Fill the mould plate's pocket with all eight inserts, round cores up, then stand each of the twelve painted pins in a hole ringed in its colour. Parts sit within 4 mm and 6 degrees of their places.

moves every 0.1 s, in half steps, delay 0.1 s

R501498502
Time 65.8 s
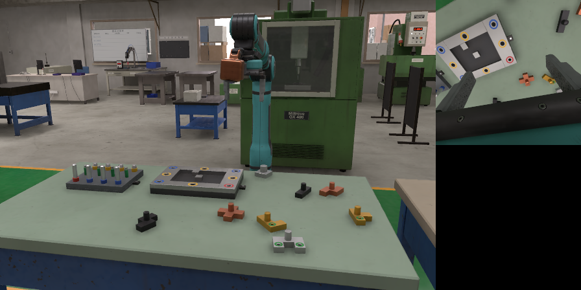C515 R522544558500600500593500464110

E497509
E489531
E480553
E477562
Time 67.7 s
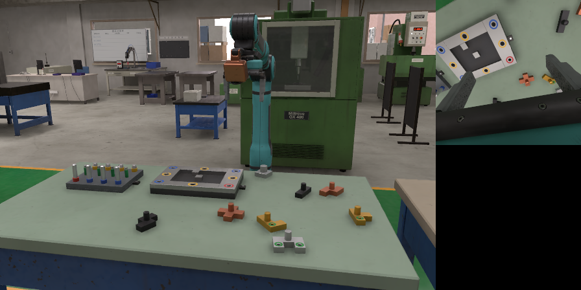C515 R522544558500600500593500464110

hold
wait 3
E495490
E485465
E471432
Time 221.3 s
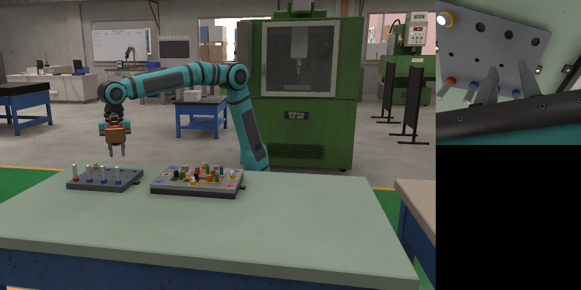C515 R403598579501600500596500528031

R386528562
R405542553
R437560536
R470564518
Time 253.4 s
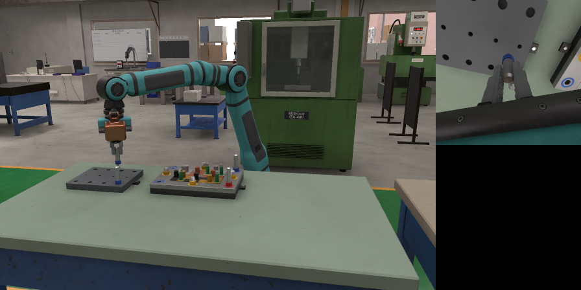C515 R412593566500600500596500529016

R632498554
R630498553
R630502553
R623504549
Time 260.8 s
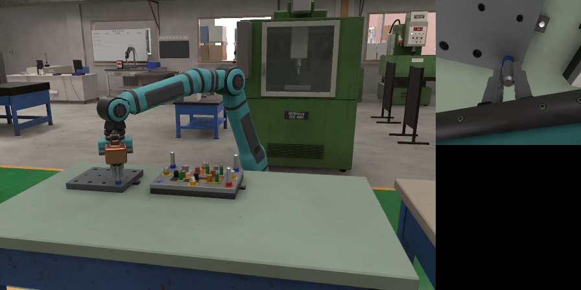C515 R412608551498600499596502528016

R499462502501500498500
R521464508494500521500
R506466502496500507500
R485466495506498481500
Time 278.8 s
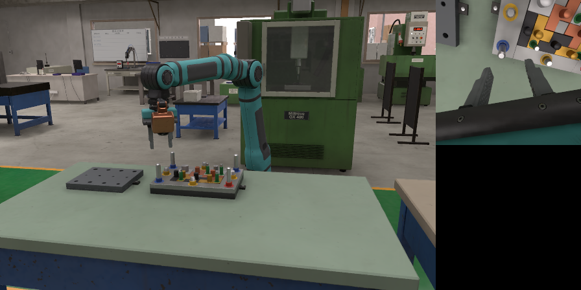C515 R453579547500600500596500528050

R600410515
R608424515
R606444515
R596462514
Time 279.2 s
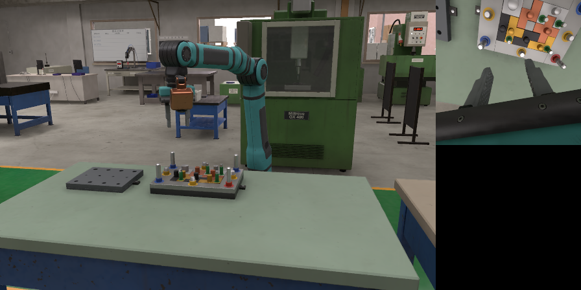C515 R469563550500600500596500528050

R572482509
R552494507
hold
R512502503
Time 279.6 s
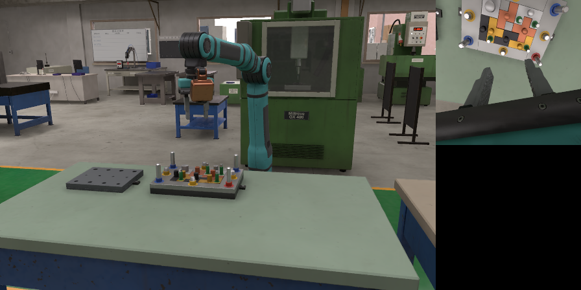C515 R483558551500600500596500528050

hold
hold
hold
hold
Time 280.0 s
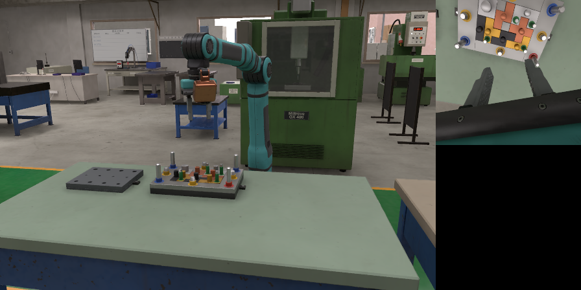C515 R485559551500600500596500528050

hold
hold
hold
hold
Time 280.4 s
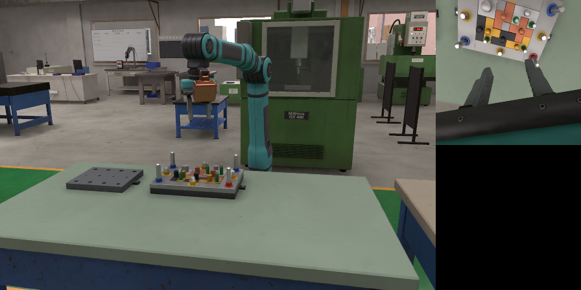C515 R485559551500600500596500528050

hold
hold
hold
hold
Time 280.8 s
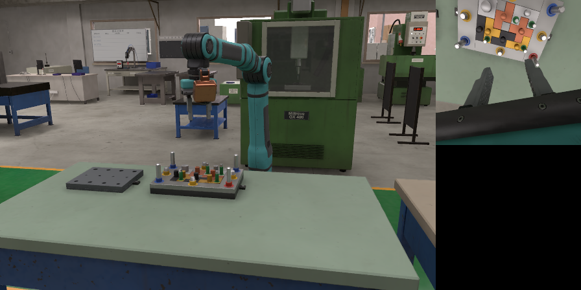C515 R485559551500600500596500528050

done
